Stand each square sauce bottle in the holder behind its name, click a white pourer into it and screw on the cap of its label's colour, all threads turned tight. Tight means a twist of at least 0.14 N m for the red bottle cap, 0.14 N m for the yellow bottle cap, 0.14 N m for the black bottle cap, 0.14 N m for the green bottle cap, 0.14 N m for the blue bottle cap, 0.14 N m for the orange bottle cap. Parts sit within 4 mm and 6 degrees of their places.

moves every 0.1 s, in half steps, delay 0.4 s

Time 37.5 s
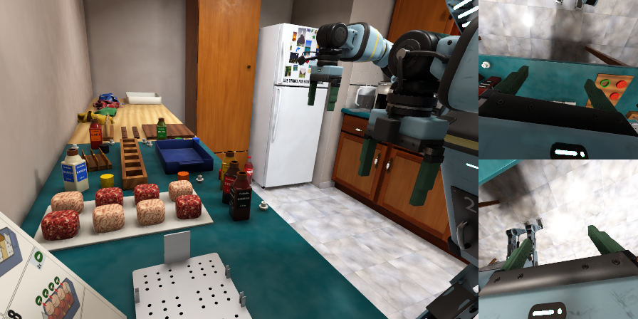C519 R569527472500600499473501596110e640486499 L568547358500600500527500404110e601505289

hold
R500494500e496504507 L500494500e497506500
R500482500e490506518 L500482500e490512502
R500468500499500501500e487500523 L500466500499500501500e488508505
R501454501e487488521 L501452501e491496508
R501444501e487478515 L501442501e494486510
R501448499501500501500e489472512 L500448500e498480509
R501454499e494468510 L500456500e500476506
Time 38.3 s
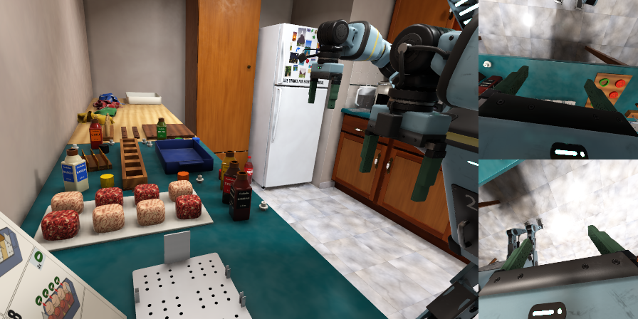C519 R569524472500600499473501596110e639487501 L569544358499600500527500404110e600506290

R500456500e495466509 L500456500499500501500e502474507
R500458500e495466509 L500456500e505474507
R500458500e495464509 L500458500e503476508
R500460500e495464509 L500462500e505480510
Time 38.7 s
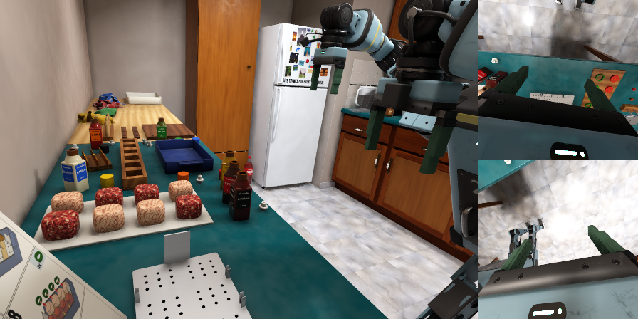C519 R570513472499600499473500596110e637483504 L569533358499600499527500404110e599503292

R497470500e492466509 L499472499501500499500e506486508
R496488499500500497500e489480509 L497490500e502504507
R496500499e490496505 L497502500501500499500e499514507
hold
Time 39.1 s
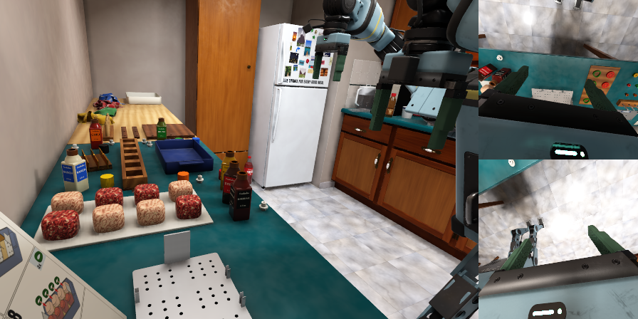C519 R570504473499600499473500596110e636475506 L569524358498600499527499404110e599497293

L500498500
hold
hold
R511508497500498500462e514496502
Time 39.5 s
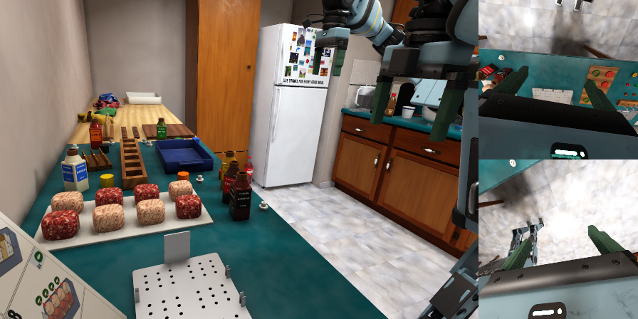C519 R569501472500600500473501596110e634471507 L568522358500600500527500404110e600497295

R526522491501492501500e531492501
R550540483501486501500e553496504
R571558478500480500500e559520515
R572574476500476500500e551542524
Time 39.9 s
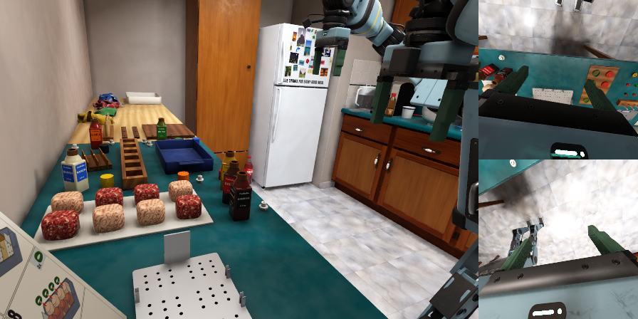C519 R569501472500600499473501596109e634471507 L568521358499600500527500404110e600498295

R560588475500472500500e535548523
R527600479500470500500
R493604483499470499500
R461602484499472499500
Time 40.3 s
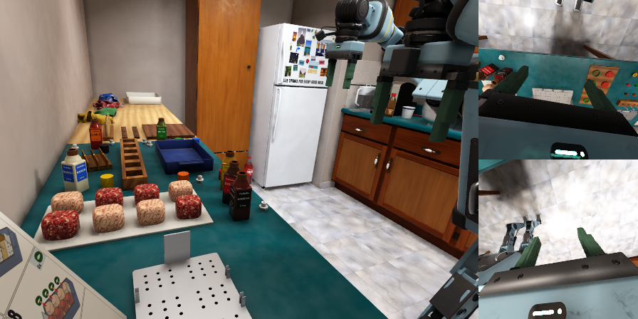C519 R581511469499600500462500593072e643472509 L569521358499600500527500404110e600498295

R438594482500474500500e416564513
R425576476500476500500e394594510
R420562466500476500500
R428540460500480503500
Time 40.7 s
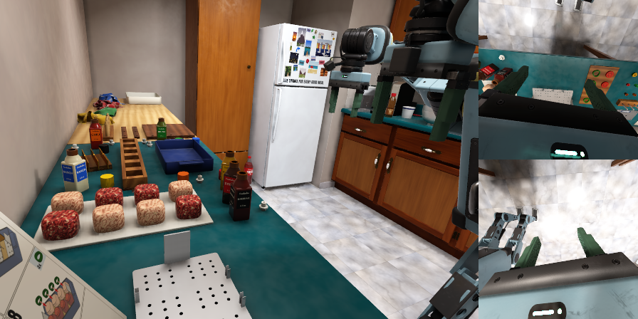C519 R585533465500600500443500582072e646481514 L569521358499600500527500404110e600498295

R441522455501482501500e400634467
R448508453501484501500e408606453
R446502444501482501500e410572444
R442498430501480501500e407544436
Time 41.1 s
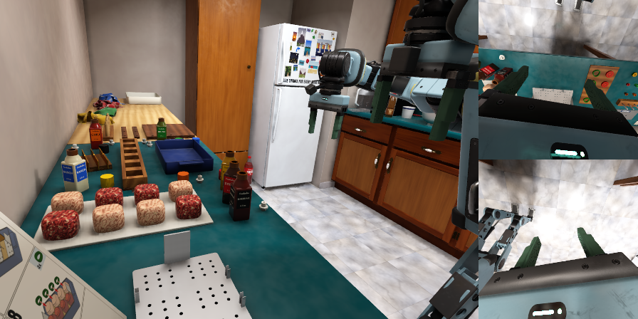C519 R569549459501600499429501571072e624500515 L568521358499600500527500404110e600497295

R439486421501478501500e408512432
R448484429501482501500e426492442
R460486446500486500500e448484456
R475492465499490501500e470486473
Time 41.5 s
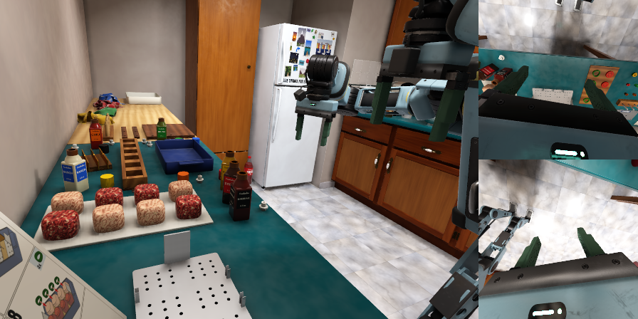C519 R558551449500600500420501561072e604523506 L568521358499600500527500404110e600497295

R488494484e488488489
R496500496
R499500499500500500500
hold
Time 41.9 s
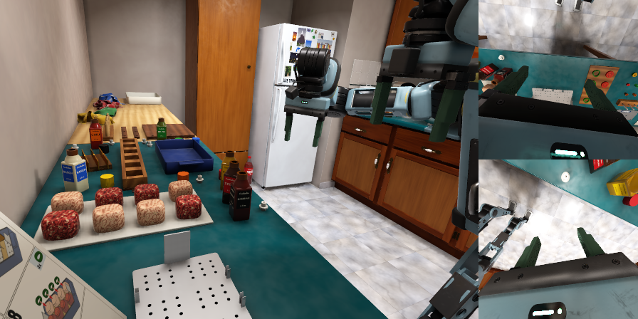C519 R547548435501600500413501550072e588524493 L568521358499600500527500404110e600498295

hold
L506506484e505494483
L511514464500498500500e516486452
L520524435500490500500e528478423
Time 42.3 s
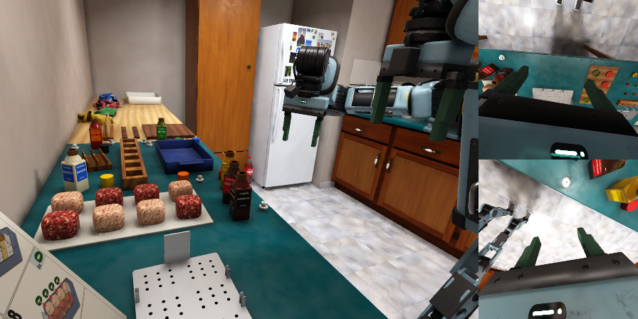C519 R546548434500600500413500549072e586522492 L568521358499600500527500404110e600498295

L529536411500480500500e545472398
L535540395501474499500e560472388
L538542389501472499462e565494392
L536544390500472497500e564518401
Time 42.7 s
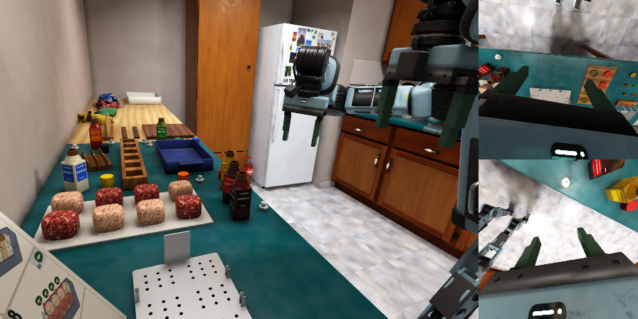C519 R546548434500600500413500549072e586522492 L570523353499600500528500404110e601496290

L535546389500472497500
L533544390500472500500
L536542390500472500500
L536542390499472499500
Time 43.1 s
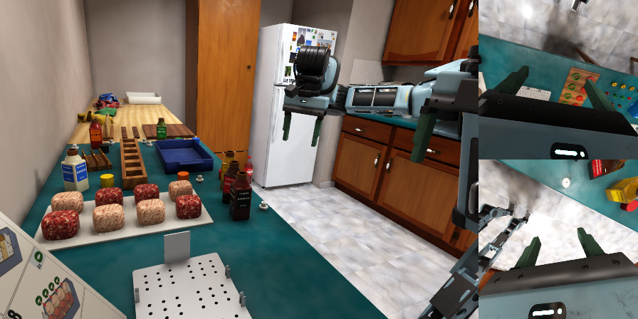C519 R546548434500600500413500549072e586522492 L578532331499600500546500411102e613492268

L534542393499474499500
L530536409500482500500
L524528428500488500500e566512465
L514518454
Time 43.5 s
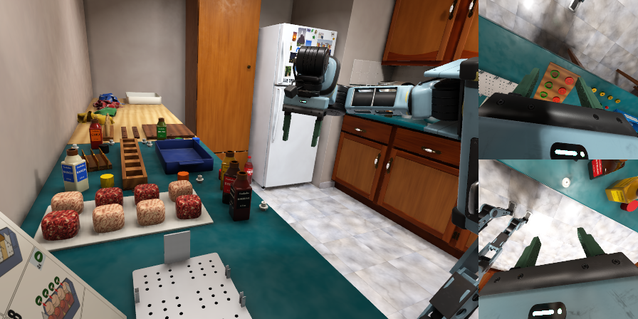C519 R546548434500600500413500549072e586522492 L585542307500600500563500423072e629500249

L507508477
L501502493
hold
hold
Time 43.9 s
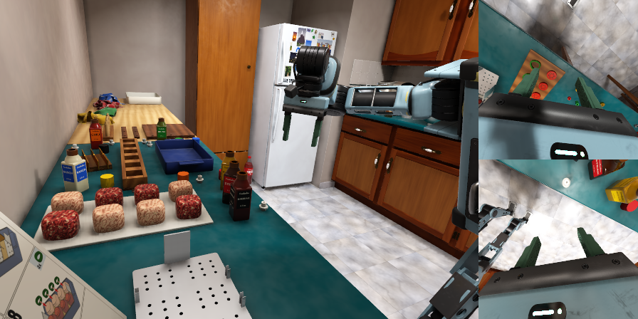C519 R546548434500600500413500549072e586522492 L591549289500600500573500431072e646505238

L500500500
hold
B500499501
B501497502
B501495503
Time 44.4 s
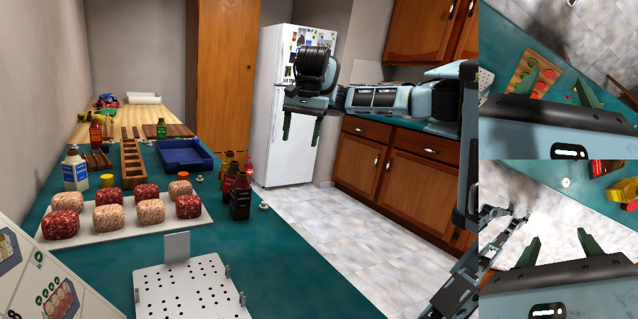C519 R546548434500600500413500549072e586522492 L592549287500600500573500431072e649505236

B501493504
B502491505
B502488506
B502486507
B503484508
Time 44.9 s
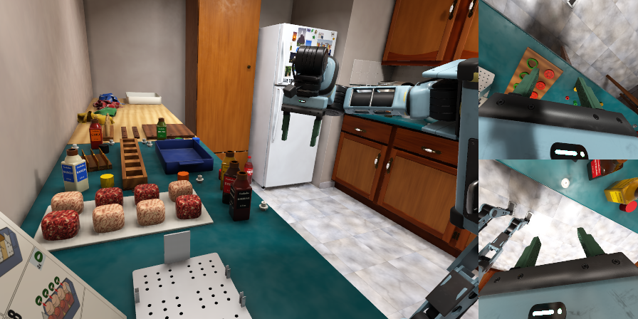C519 R545548434500600500413500549072e585522492 L592550288500600500573500432072e649505237

B504483510
B504481511
B504479512
B504477513
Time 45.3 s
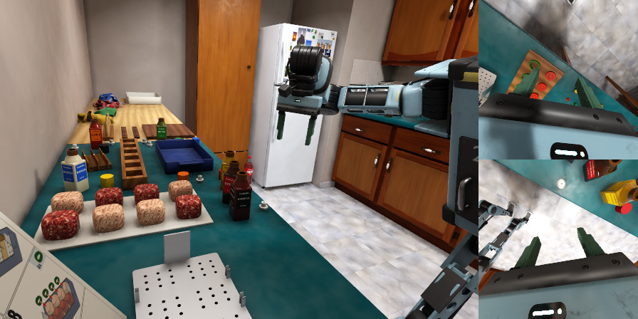C519 R542548436500600500412500547072e581522495 L591549291500600500574500433072e650505241

B505475514
B505474514
B505472515
B506471516
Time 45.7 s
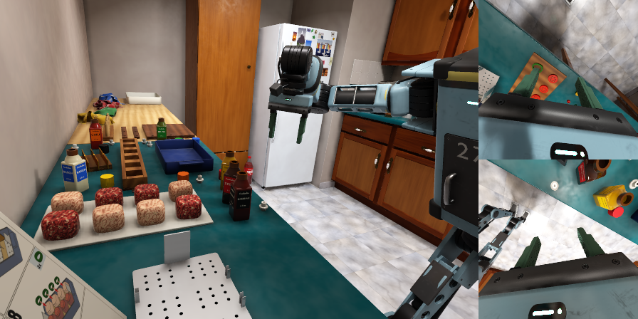C519 R536548439500600500410500544072e574522499 L590550296500600500577500436072e650505248

B506469518
B507468518
B507466519
B507465519
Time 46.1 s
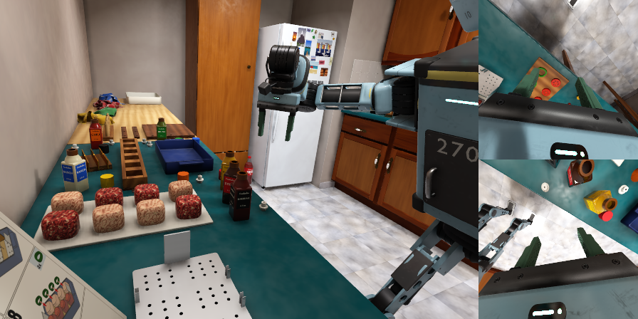C519 R528548444500600500408500540072e563522505 L589550303500600500579500439072e651505257

B507464520
B507464520
B508463521
B508462522
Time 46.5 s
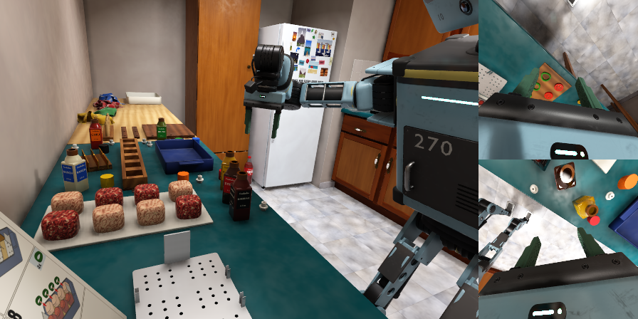C519 R518548448500600500406500535072e550522511 L586549311500600500583500444072e651505268

B508460522
B508460522
B508460522
B508460523
